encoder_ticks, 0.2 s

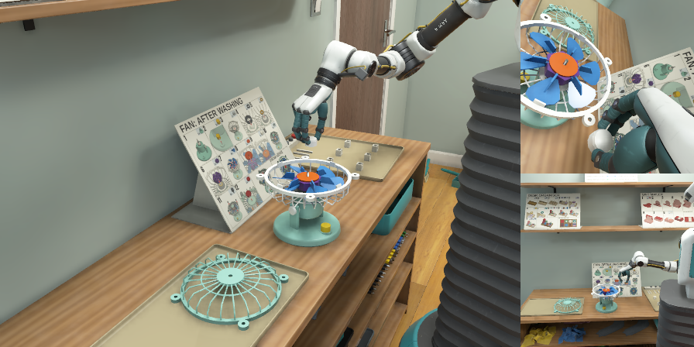R joints -6 46 115 33 -67 23, 429 -401 193, -1 0 -100, 100 -6 -1, 24, tips 16 29 124, 24 67 125, 6 67 125, -10 43 56, -22 42 51. Torso joints 455. Base. Camera 1281 449 627, -57 -71 -41, -78 63 -2
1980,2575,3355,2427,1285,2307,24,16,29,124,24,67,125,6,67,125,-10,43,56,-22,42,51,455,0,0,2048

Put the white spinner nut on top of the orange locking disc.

2058,2552,3315,2562,1262,2080,9,17,45,120,23,60,123,6,59,122,-10,44,55,-22,42,51,455,0,0,2048
